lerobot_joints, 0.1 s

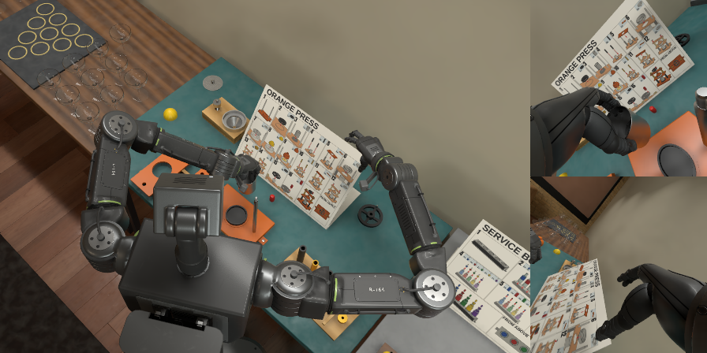R joints 79 84 -75 109 106 -34 -19, 544 -324 377, 35 24 -91, 74 52 42, 81, tips 13 -7 104, 20 86 105, 5 86 105, -9 33 55, -18 32 50. L joints 93 21 -116 106 45 -49 78, 508 -30 185, 0 0 -100, -87 50 0, 49, tips 13 -7 105, 20 -68 105, 5 -69 105, -9 -36 47, -19 -35 42. Torso joints 805. Base. Camera -341 -201 1622, 52 7 -85, 21 -98 5
{"right_j1.pos": 78.8, "right_j2.pos": 83.8, "right_j3.pos": -74.7, "right_j4.pos": 108.8, "right_j5.pos": 105.8, "right_j6.pos": -33.5, "right_j7.pos": -18.6, "right_grip.pos": 100, "right_thumb_x.pos": 12.8, "right_thumb_y.pos": -7.3, "right_thumb_z.pos": 104.0, "right_index_x.pos": 20.0, "right_index_y.pos": 86.0, "right_index_z.pos": 105.1, "right_middle_x.pos": 5.5, "right_middle_y.pos": 85.8, "right_middle_z.pos": 105.2, "right_ring_x.pos": -8.7, "right_ring_y.pos": 33.5, "right_ring_z.pos": 55.5, "right_little_x.pos": -17.8, "right_little_y.pos": 32.4, "right_little_z.pos": 50.0, "left_j1.pos": 93.2, "left_j2.pos": 21.2, "left_j3.pos": -116.2, "left_j4.pos": 105.6, "left_j5.pos": 44.6, "left_j6.pos": -49.5, "left_j7.pos": 78.1, "left_grip.pos": 61, "left_thumb_x.pos": 13.3, "left_thumb_y.pos": -6.6, "left_thumb_z.pos": 104.6, "left_index_x.pos": 20.3, "left_index_y.pos": -67.8, "left_index_z.pos": 105.5, "left_middle_x.pos": 5.5, "left_middle_y.pos": -68.8, "left_middle_z.pos": 105.4, "left_ring_x.pos": -8.9, "left_ring_y.pos": -35.9, "left_ring_z.pos": 46.7, "left_little_x.pos": -18.5, "left_little_y.pos": -35.4, "left_little_z.pos": 42.3, "t1.pos": 804.7, "forward.pos": 0.0, "left.pos": 0.0, "turn_left.pos": 0.0}

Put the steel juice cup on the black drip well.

{"right_j1.pos": 79.2, "right_j2.pos": 83.7, "right_j3.pos": -74.4, "right_j4.pos": 108.7, "right_j5.pos": 105.6, "right_j6.pos": -34.2, "right_j7.pos": -18.1, "right_grip.pos": 100, "right_thumb_x.pos": 13.1, "right_thumb_y.pos": -7.8, "right_thumb_z.pos": 104.3, "right_index_x.pos": 19.9, "right_index_y.pos": 86.0, "right_index_z.pos": 105.2, "right_middle_x.pos": 5.4, "right_middle_y.pos": 86.3, "right_middle_z.pos": 105.1, "right_ring_x.pos": -8.7, "right_ring_y.pos": 33.4, "right_ring_z.pos": 55.5, "right_little_x.pos": -18.1, "right_little_y.pos": 33.1, "right_little_z.pos": 49.1, "left_j1.pos": 90.8, "left_j2.pos": 24.1, "left_j3.pos": -119.7, "left_j4.pos": 112.3, "left_j5.pos": 37.6, "left_j6.pos": -45.3, "left_j7.pos": 75.6, "left_grip.pos": 42, "left_thumb_x.pos": 14.6, "left_thumb_y.pos": -25.7, "left_thumb_z.pos": 102.6, "left_index_x.pos": 19.2, "left_index_y.pos": -57.4, "left_index_z.pos": 104.4, "left_middle_x.pos": 5.4, "left_middle_y.pos": -59.5, "left_middle_z.pos": 103.0, "left_ring_x.pos": -9.1, "left_ring_y.pos": -36.1, "left_ring_z.pos": 46.4, "left_little_x.pos": -18.2, "left_little_y.pos": -35.4, "left_little_z.pos": 42.2, "t1.pos": 800.3, "forward.pos": 0.2, "left.pos": 0.1, "turn_left.pos": 0.0}
